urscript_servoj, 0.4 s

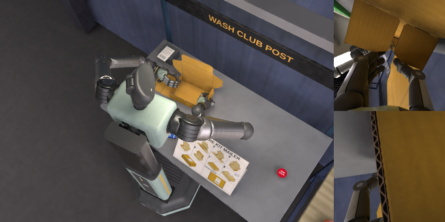R joints 45 45 -111 115 48 -63 -24, 491 -147 47, 76 4 -64, 3 99 10, 20, tips 0 -13 143, 23 24 145, 0 24 148, -23 19 147. L joints 53 46 -93 76 -18 54 -37, 494 91 90, -7 -97 -23, 95 0 -30, 18, tips 0 18 147, 23 -17 150, 0 -18 147, -23 -18 146. Torso joints 817. Base. Camera -398 -545 1864, 34 30 -89, 48 -87 -11
servoj([0.7913, 0.7820, -1.9335, 2.0112, 0.8322, -1.1030, -0.4201]) # right
rq_move(215) # right
set_thumb([0.000, -0.013, 0.143]) # right
set_index([0.023, 0.024, 0.145]) # right
set_middle([0.000, 0.024, 0.148]) # right
set_ring([-0.023, 0.019, 0.147]) # right
servoj([0.9205, 0.8068, -1.6234, 1.3229, -0.3187, 0.9365, -0.6514]) # left
rq_move(218) # left
set_thumb([0.000, 0.018, 0.147]) # left
set_index([0.023, -0.017, 0.150]) # left
set_middle([0.000, -0.018, 0.147]) # left
set_ring([-0.023, -0.018, 0.146]) # left
set_torso([0.817])
set_base([0.000, 0.000, 0.0000])

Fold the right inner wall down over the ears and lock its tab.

servoj([0.8274, 0.6738, -2.0384, 1.9464, 1.0795, -1.1873, -0.6214]) # right
rq_move(221) # right
set_thumb([0.000, -0.011, 0.143]) # right
set_index([0.023, 0.021, 0.144]) # right
set_ring([-0.023, 0.016, 0.147]) # right
servoj([0.9109, 0.7993, -1.6247, 1.3066, -0.3156, 0.9434, -0.6526]) # left
rq_move(208) # left
set_thumb([0.000, 0.023, 0.148]) # left
set_torso([0.816])
set_base([0.000, 0.000, 0.0003])
